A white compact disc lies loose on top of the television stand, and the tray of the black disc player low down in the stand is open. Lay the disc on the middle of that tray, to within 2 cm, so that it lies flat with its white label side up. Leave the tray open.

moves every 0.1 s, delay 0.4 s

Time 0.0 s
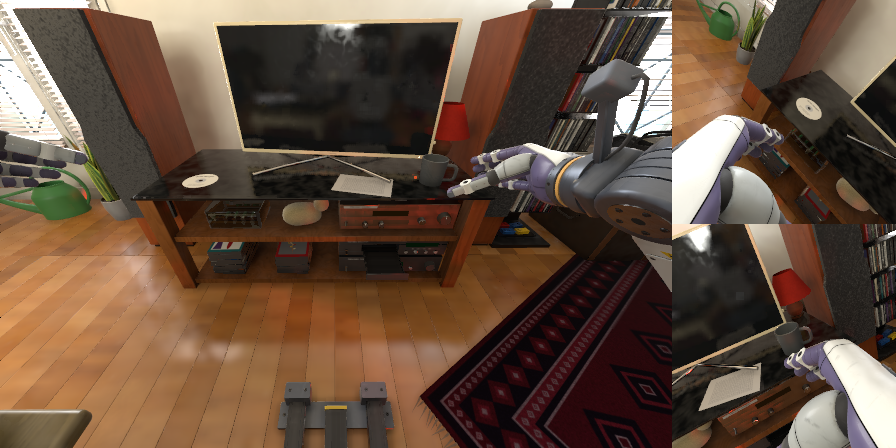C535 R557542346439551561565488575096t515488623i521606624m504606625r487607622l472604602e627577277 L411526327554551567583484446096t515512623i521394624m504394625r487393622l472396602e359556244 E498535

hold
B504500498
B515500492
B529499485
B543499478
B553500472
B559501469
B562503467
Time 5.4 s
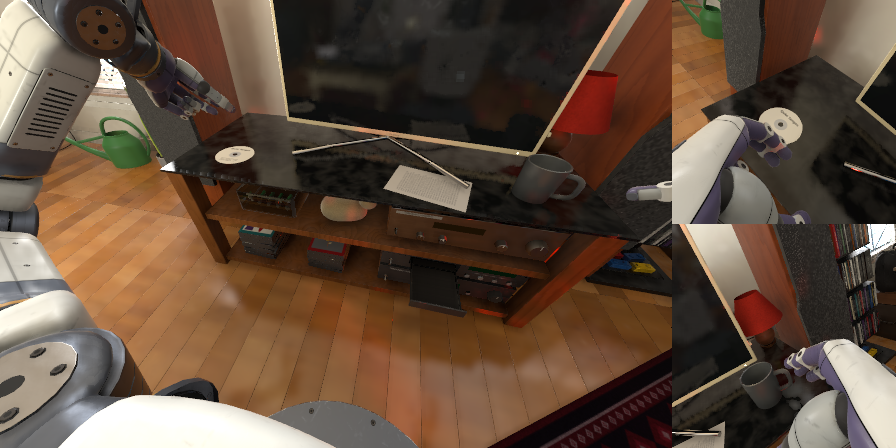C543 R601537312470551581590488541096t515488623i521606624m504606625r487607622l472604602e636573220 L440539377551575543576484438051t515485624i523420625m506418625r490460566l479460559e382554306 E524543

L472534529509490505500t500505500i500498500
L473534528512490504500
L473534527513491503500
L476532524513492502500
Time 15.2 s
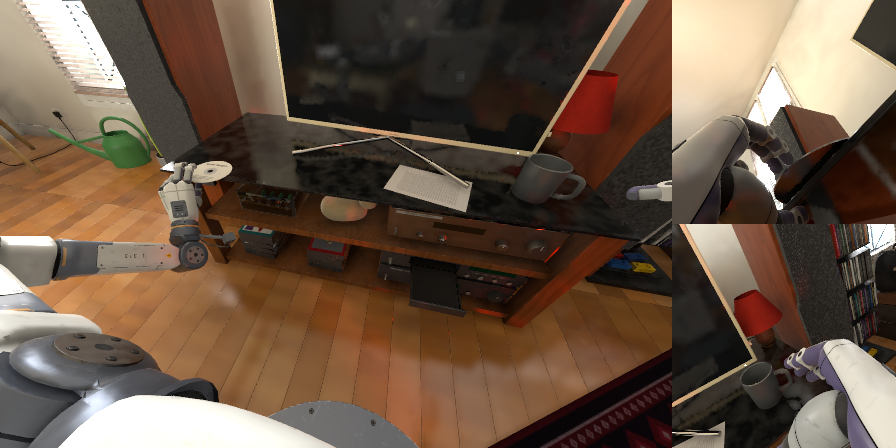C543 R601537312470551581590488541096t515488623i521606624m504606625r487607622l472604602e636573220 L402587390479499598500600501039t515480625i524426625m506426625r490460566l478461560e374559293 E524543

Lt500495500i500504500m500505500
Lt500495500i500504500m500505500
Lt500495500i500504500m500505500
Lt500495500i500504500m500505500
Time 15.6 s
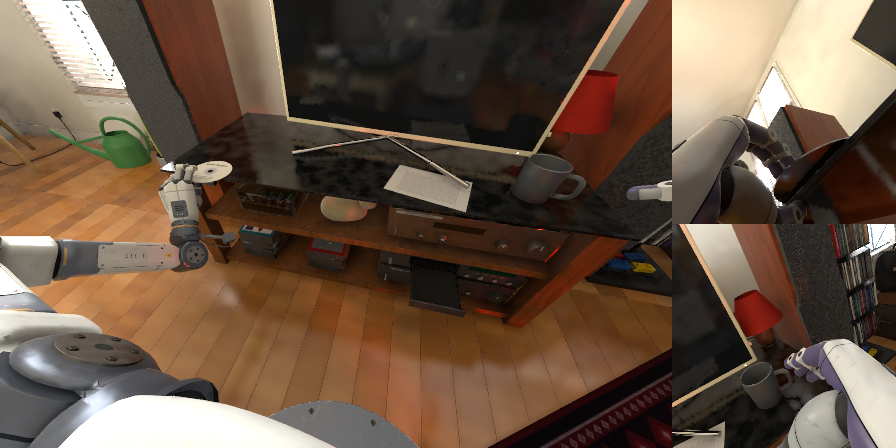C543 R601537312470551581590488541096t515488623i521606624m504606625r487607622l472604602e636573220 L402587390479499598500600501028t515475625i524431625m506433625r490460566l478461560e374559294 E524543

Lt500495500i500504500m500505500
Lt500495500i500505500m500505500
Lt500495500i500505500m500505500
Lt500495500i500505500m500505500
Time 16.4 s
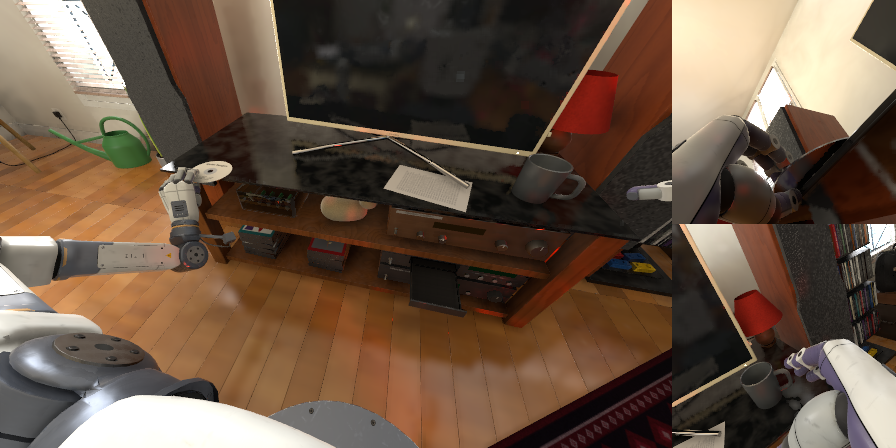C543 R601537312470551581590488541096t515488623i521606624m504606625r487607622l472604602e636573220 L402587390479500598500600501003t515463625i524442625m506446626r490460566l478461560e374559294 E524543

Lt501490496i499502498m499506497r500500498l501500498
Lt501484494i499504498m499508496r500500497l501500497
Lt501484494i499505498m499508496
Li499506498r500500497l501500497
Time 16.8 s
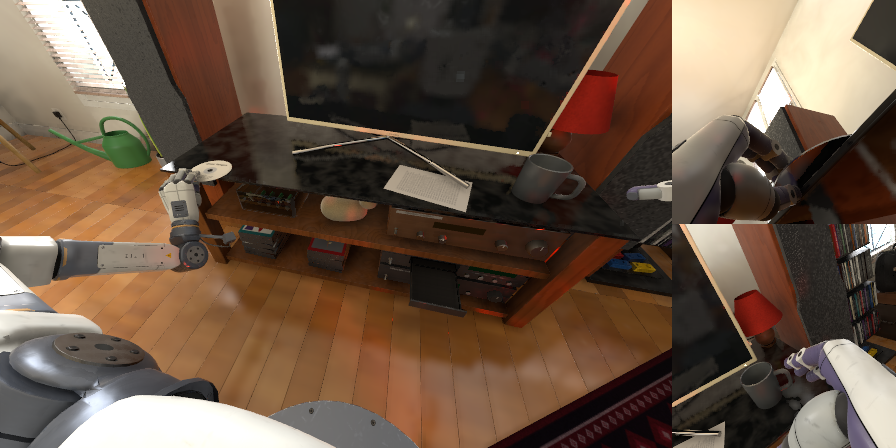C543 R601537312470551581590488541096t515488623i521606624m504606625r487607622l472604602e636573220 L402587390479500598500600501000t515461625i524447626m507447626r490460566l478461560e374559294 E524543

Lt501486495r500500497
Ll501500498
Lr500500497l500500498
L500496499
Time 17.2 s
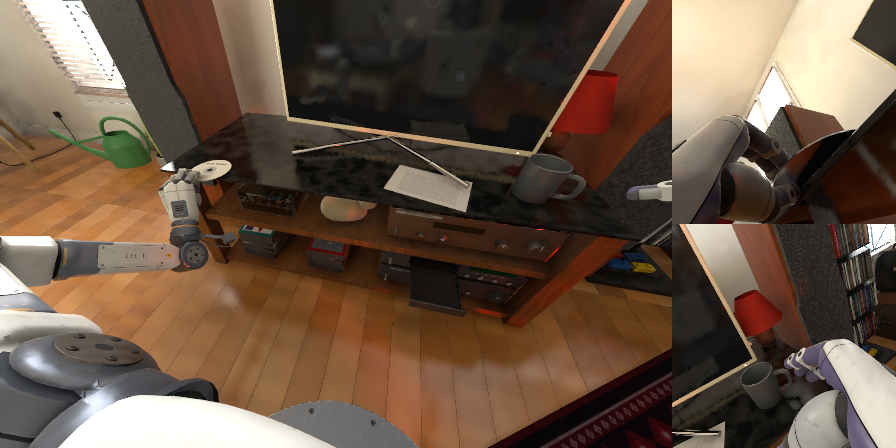C543 R601537312470551581590488541096t515488623i521606624m504606625r487607622l472604602e636573220 L402587390479499598500600501000t515459624i524447625m507448626r490460564l479461557e374559294 E524543

L500489498r500499497l500500498
L503483494500501500500
L510482489500503500500r500499498l500499498
L523486482500505500500
L536493476500508500500
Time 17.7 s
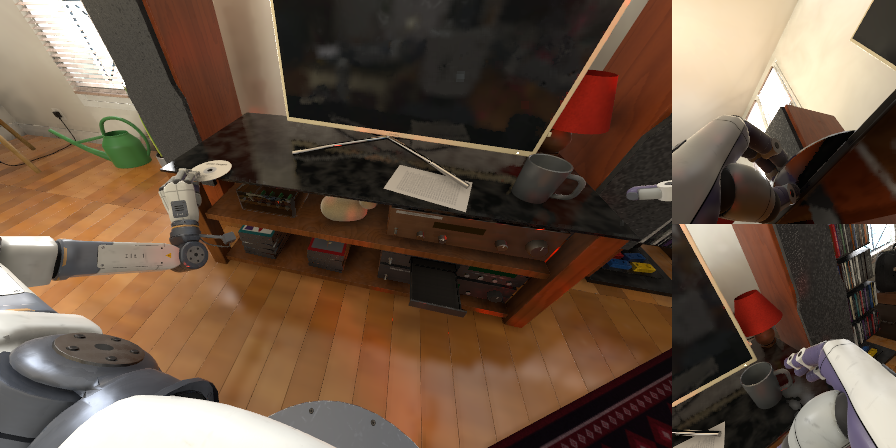C543 R601537312470551581590488541096t515488623i521606624m504606625r487607622l472604602e636573220 L402586390479500598500600500000t515459624i524447625m507448626r490460560l479461554e374558293 E524543

L545498472500510500500r499499499l500499499
L549499470500512501500
L550500470500512501500
L551500469500512500500r500498499l500499499
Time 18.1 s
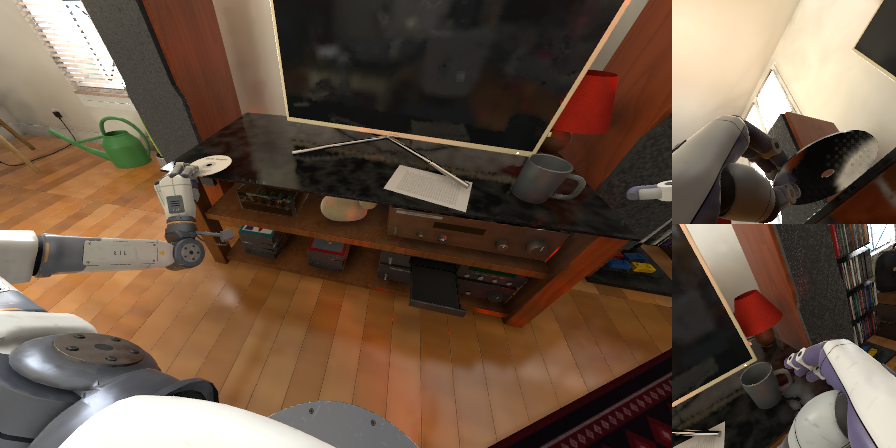C543 R601537312470551581590488541096t515488623i521606624m504606625r487607622l472604602e636573220 L407580386482500598500600500000t515459624i524447625m507448626r491459557l479460552e373553291 E524543

L550500469500512500500
L551499469501513500500
L551500469501513500500
L552501469500513500500
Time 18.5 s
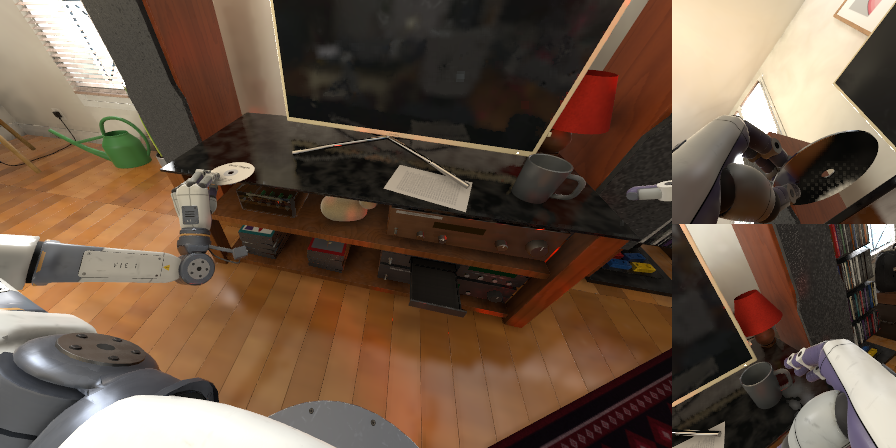C543 R601537312470551581590488541096t515488623i521606624m504606625r487607622l472604602e636573220 L428580373498500600500600500000t515459624i524447625m507448626r490459557l478459551e373554292 E524543

L551503471500512500500e509526511
L551507474500512500500
L551515477500512500500
L550524481500512500500
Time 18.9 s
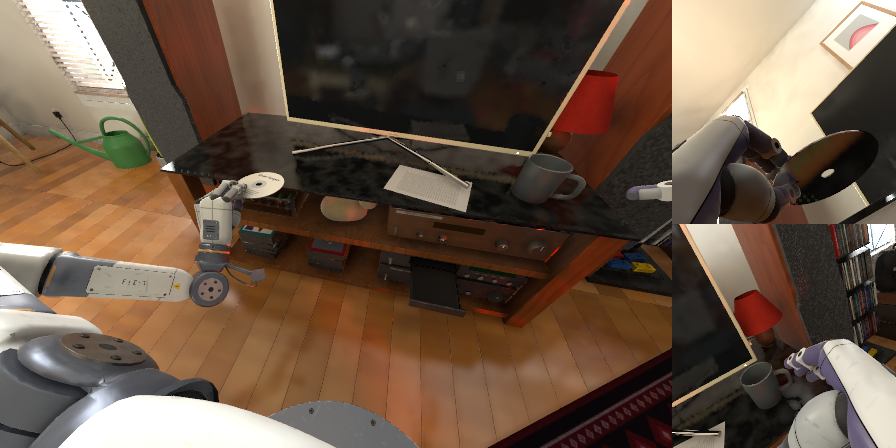C543 R601537312470551581590488541096t515488623i521606624m504606625r487607622l472604602e636573220 L446579362513500599500600500000t515459624i524447625m507448626r490457556l478458551e374559293 E524543

L548532486500511500500
L546537490500510500500
L545540492500510500500
L544540493500510501500e531538509
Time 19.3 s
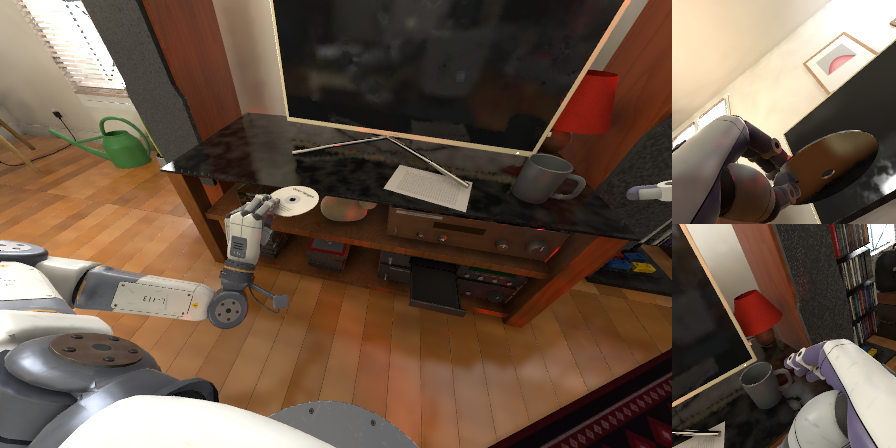C543 R601537312470551581590488541096t515488623i521606624m504606625r487607622l472604602e636573220 L467582352528500596500600500000t515459624i524447625m507448626r490457556l478458551e379572298 E524543

L544540493500510501500e532534509
L543540493500509500500
L544541493499509500500
L544540492499509500500i498505498m499509495
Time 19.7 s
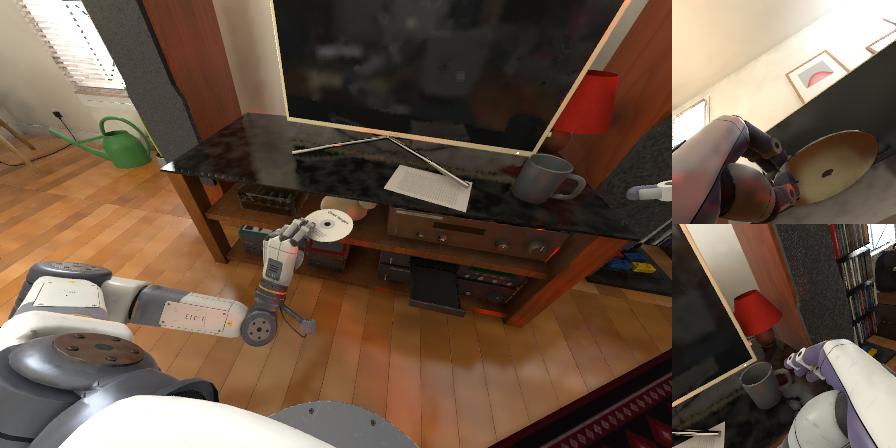C543 R601537312470551581590488541096t515488623i521606624m504606625r487607622l472604602e636573220 L486595347541500591500600500000t515459624i524447625m507448626r490457556l478458551e389590302 E524543

L544540493500510501500
L543540493500509501500
L544539496499509501500
L544535499499509500500
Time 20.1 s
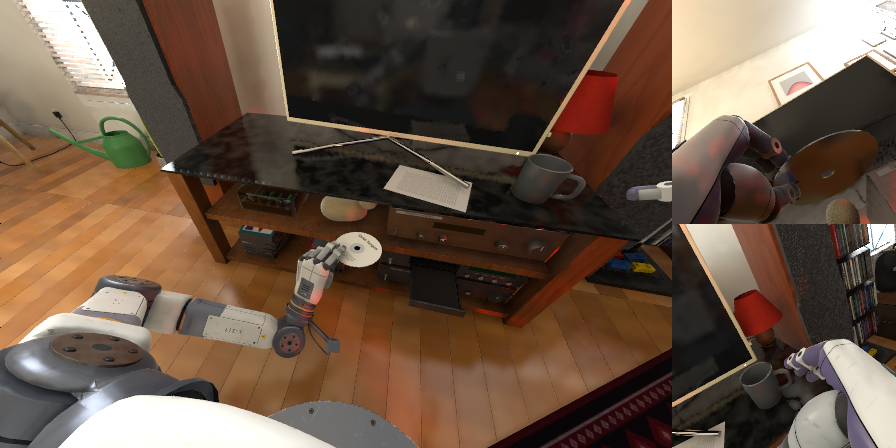C543 R601537312470551581590488541096t515488623i521606624m504606625r487607622l472604602e636573220 L503612344552500586500600500000t515459624i524447625m507448626r490457556l478458551e402604305 E524543

L542531506499509500500e543513507
L541526512499508500500
L538521517500507501500
L535519518500506501500
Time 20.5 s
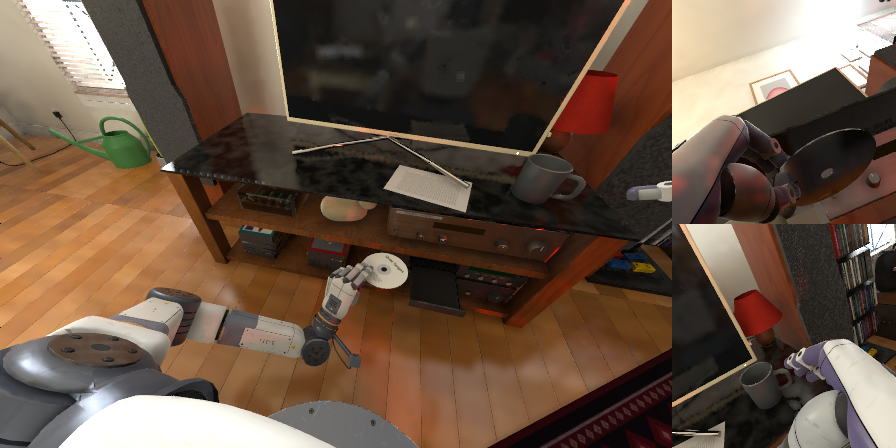C543 R601537312470551581590488541096t515488623i521606624m504606625r487607622l472604602e636573220 L521627341562500579500600500000t515459624i523447625m507448625r490457556l478458551e418615305 E524543

L531517516500504501500
L527516513
L521513510
L516511508
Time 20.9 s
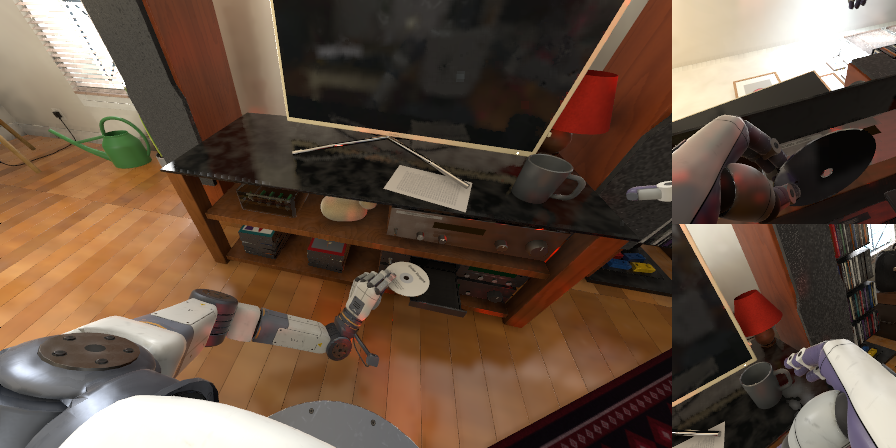C543 R601537312470551581590488541096t515488623i521606624m504606625r487607622l472604602e636573220 L538638345570499571500600500000t515459624i523447625m507448625r490457556l478458551e435619307 E524543

L510507505
hold
hold
hold
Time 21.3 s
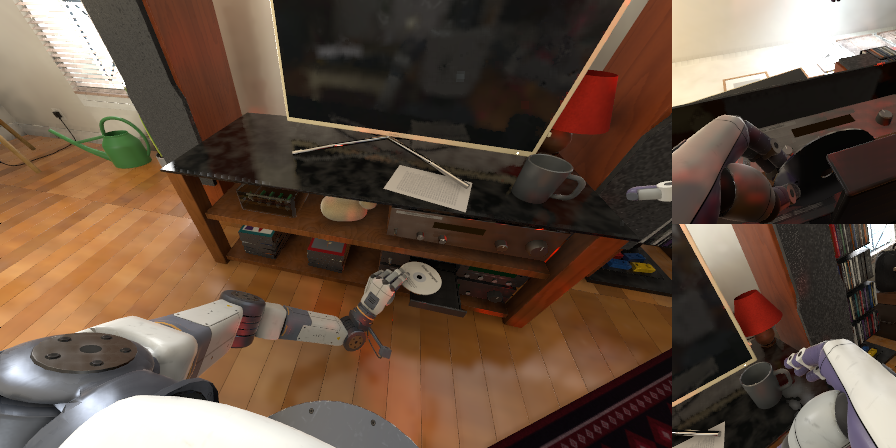C543 R601537312470551581590488541096t515488623i521606624m504606625r487607622l472604602e636573220 L549644351573499568500600501000t515459624i523447625m507448625r490457556l478458551e449621307 E524543

hold
hold
L500504500499501500500
L501508500
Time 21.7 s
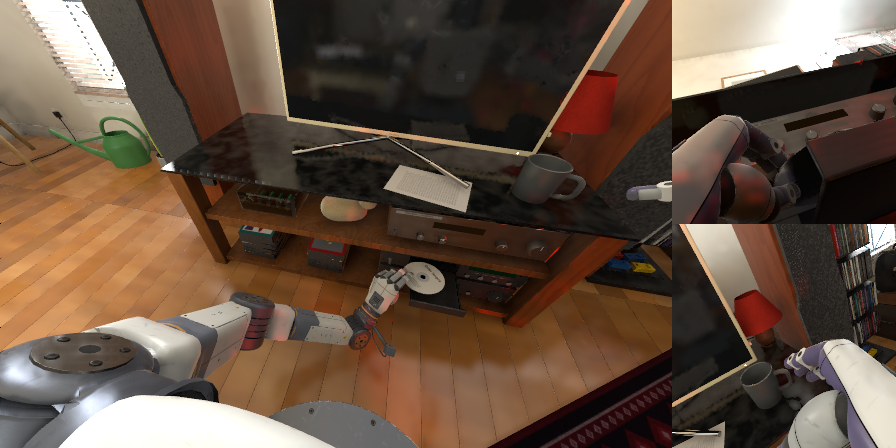C543 R601537312470551581590488541096t515488623i521606624m504606625r487607622l472604602e636573220 L552646352573500569500600500000t515459624i523447625m507448625r490457556l478458551e453622307 E524543

L501510500
L501509500
L501509500
L501509499
hold
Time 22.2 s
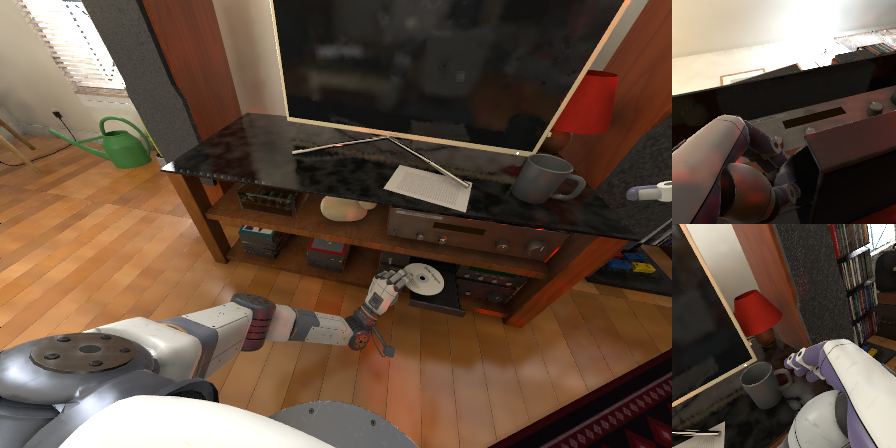C543 R601537312470551581590488541096t515488623i521606624m504606625r487607622l472604602e636573220 L552648352573501568500600499000t515459624i523447625m507448625r490457556l478458551e454622306 E524543

L501502500
hold
hold
hold
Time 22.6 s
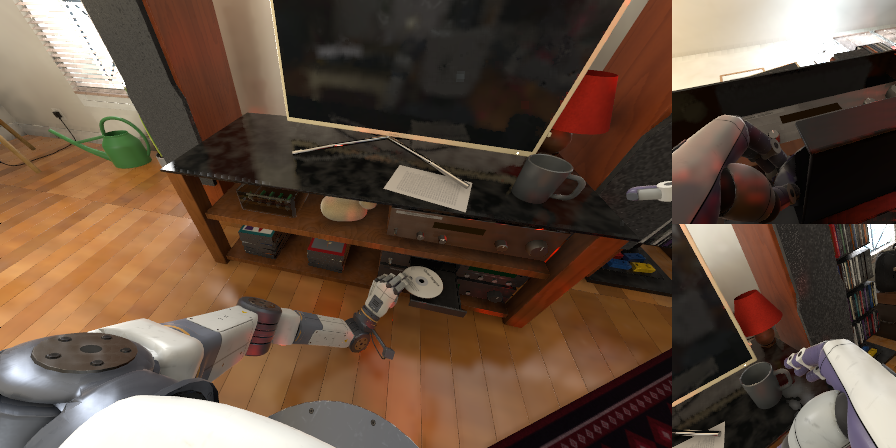C543 R601537312470551581590488541096t515488623i521606624m504606625r487607622l472604602e636573220 L552652352573501568500600500000t515459624i523447625m507448625r490457556l478458551e457623304 E524543

Lt500493498i500502499m499504498
Lt499500500i500501500m500501500
Lt500502500i500498500m500498500
Lt500504500i500496500m500496500
Lt500510499i500489500m500488500r500501502l500501501
Lt500517499i500486500m500483499r500503503l501503503
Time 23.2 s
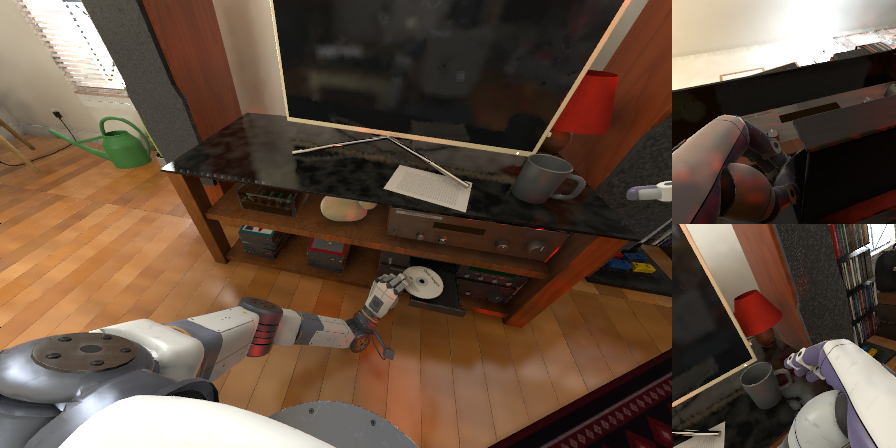C543 R601537312470551581590488541096t515488623i521606624m504606625r487607622l472604602e636573220 L552652352573501568500600499000t515460625i523446625m507448625r490457556l478458551e457623304 E524543

Lt500512500m500487500r500501505l500501504
Lr500501503l500501503
Lt500501500r500499505l501501506
Li501499501r500501505
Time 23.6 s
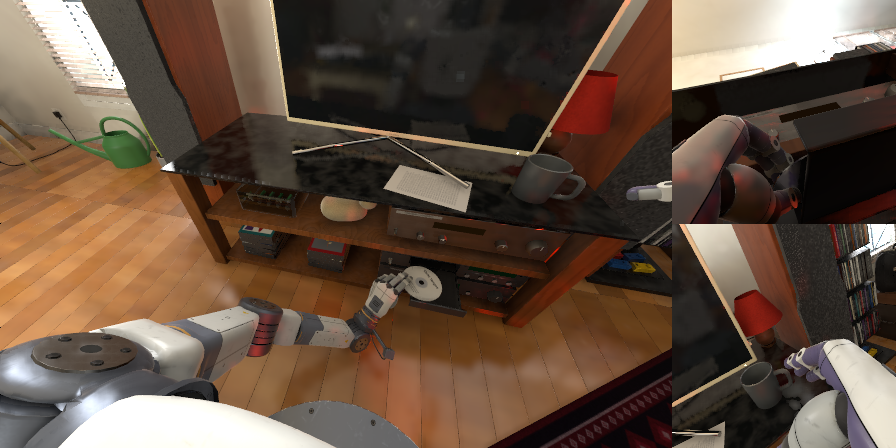C543 R601537312470551581590488541096t515488623i521606624m504606625r487607622l472604602e636573220 L552652352573501568500600499011t515466624i523439625m507440626r490458557l478459551e457623304 E524543

L498500501499501501500r500501505
L495500502498502502500
L490499503496504505500
L486498504495506507500
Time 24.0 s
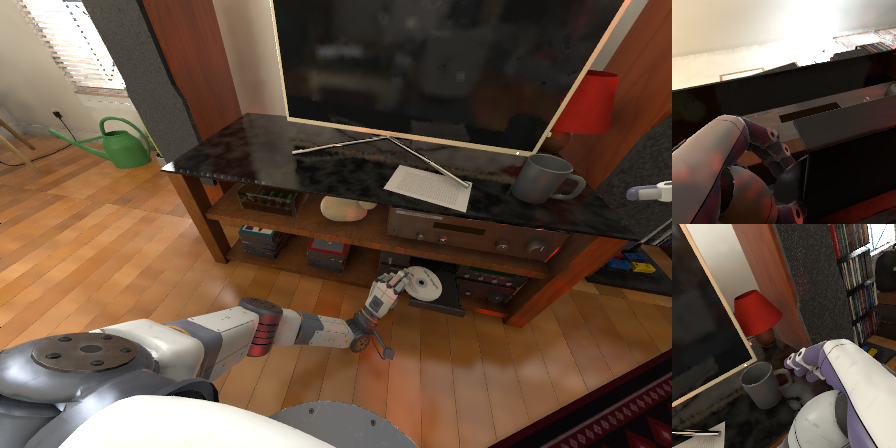C543 R601537312470551581590488541096t515488623i521606624m504606625r487607622l472604602e636573220 L552652352573501568500600499030t515476624i523431625m507430625r490459561l478461555e457623304 E524543

L482498506493507509500
L482498506493507510500
L483501505493507509500
L487506504495505506500
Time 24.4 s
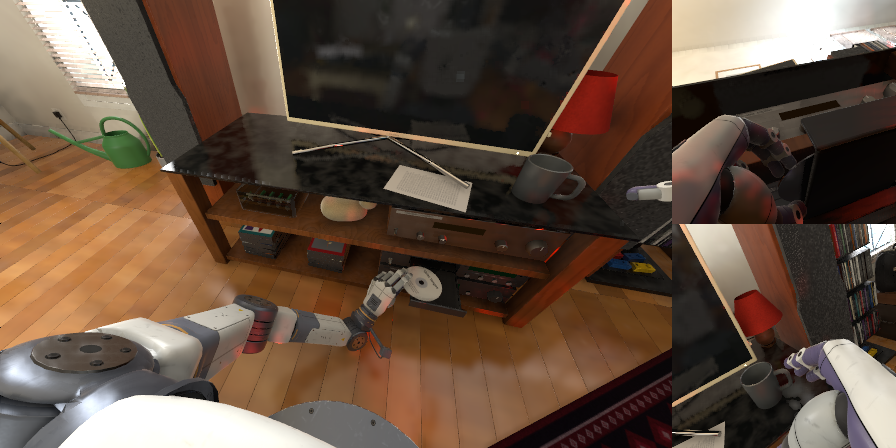C543 R601537312470551581590488541096t515488623i521606624m504606625r487607622l472604602e636573220 L551652352575505566497600497030t515476624i524430626m507430625r490460566l479461559e453622306 E524543

L494511502497503504500
L502512500
L509509498
L513505497
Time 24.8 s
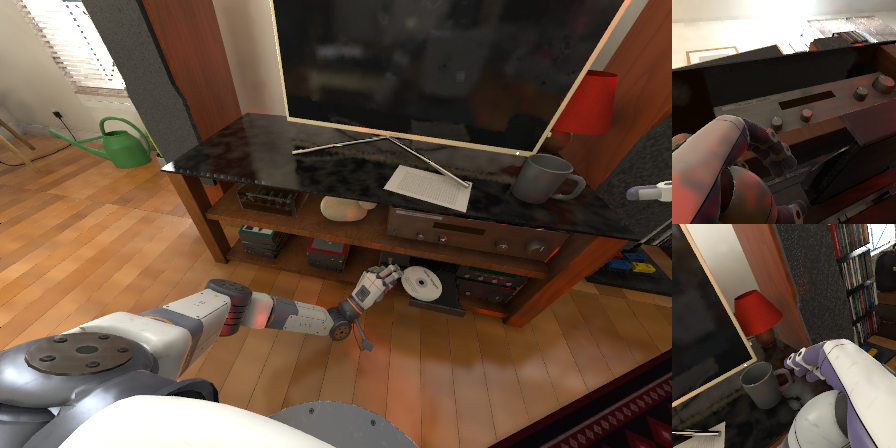C543 R601537312470551581590488541096t515488623i521606624m504606625r487607622l472604602e636573220 L544652354579520558484598489030t515476624i524430626m507430625r490460566l479461559e439616312 E524543

L515501496
L516500496
L515500497
L514500497
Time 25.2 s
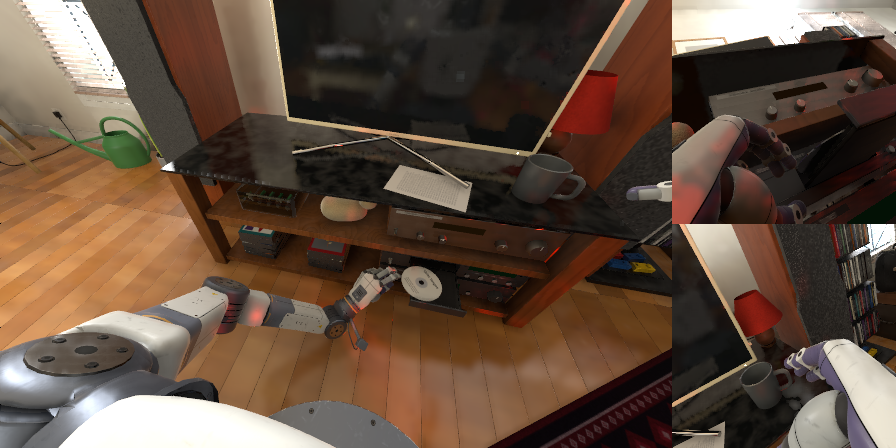C543 R601537312470551581590488541096t515488623i521606624m504606625r487607622l472604602e636573220 L544656354580524555480597486030t515476624i524430626m507430625r490460566l479461559e441617312 E524543

L511499497
L509499497
L508499498
L508500498i500501499
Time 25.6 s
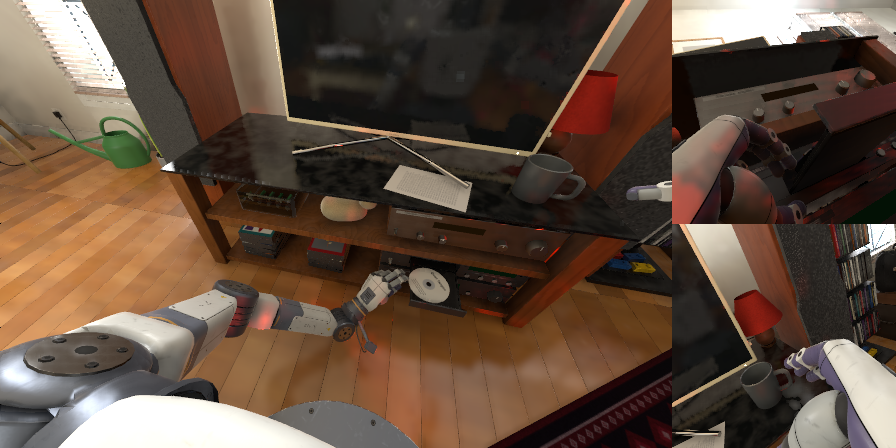C543 R601537312470551581590488541096t515488623i521606624m504606625r487607622l472604602e636573220 L550656353580524555480597486030t515476624i524430626m507430625r490460566l479461559e445618311 E524543

L506500499
L503500499
L501500500
hold
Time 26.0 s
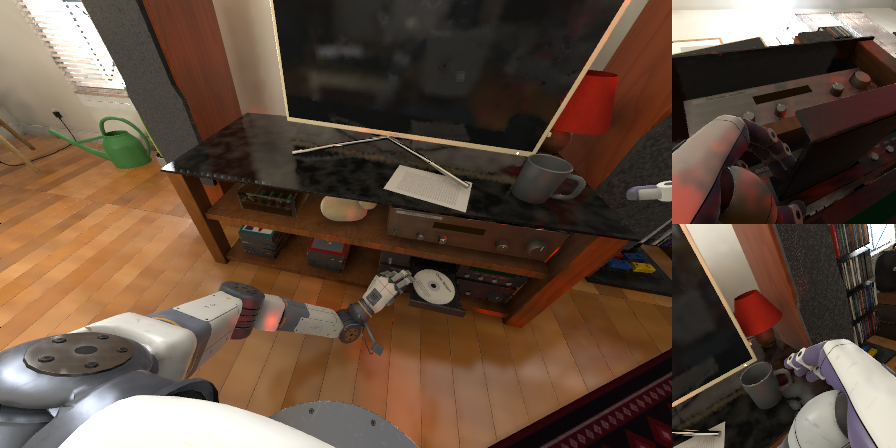C543 R601537312470551581590488541096t515488623i521606624m504606625r487607622l472604602e636573220 L554656352580524555480597487030t515476624i524430626m507430625r490460566l479461559e448618311 E524543

hold
L493499501t500507500i500493500m500494500
L485497501t500518500i500481500m500482500
L476495500499500500500t500529500i500470500m499476501
